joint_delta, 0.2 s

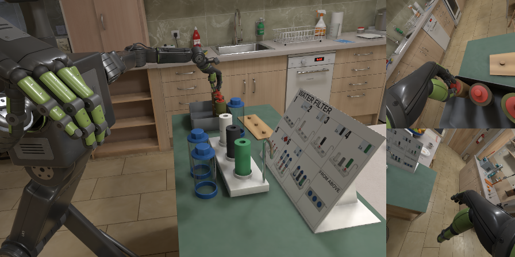R joints 38 111 7 117 112 -87 27, 308 -381 463, 0 0 -100, 100 0 0, 96, tips 15 -12 123, 21 106 124, 4 106 125, -13 107 122, -28 104 102. L joints 117 95 -124 68 68 -52 41, 354 765 151, 2 -1 -100, -53 -85 0, 8, tips 15 -34 124, 24 -57 125, 6 -57 125, -10 -40 63, -21 -39 56. Torso joints 440. Base. Camera 543 -652 595, -21 88 -42, 98 19 -9

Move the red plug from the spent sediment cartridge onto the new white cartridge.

L508506527506491471487492t501491498i499503498m500505498r500500497l500500498 B500500500
